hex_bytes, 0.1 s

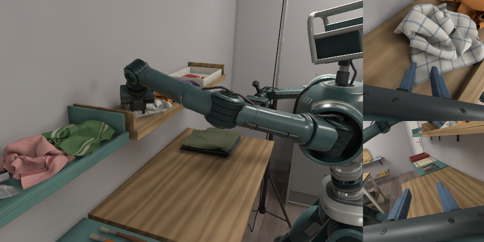R 300 416 1325, -63 17 -76, -77 0 64, 51. L -153 327 1032, -10 78 62, 99 0 15, 28. Base. Camera 1509, 0 33 94, 100 -1 0

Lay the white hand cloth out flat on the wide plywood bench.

8008008008008008008A57F2800812800800800BE1800800800
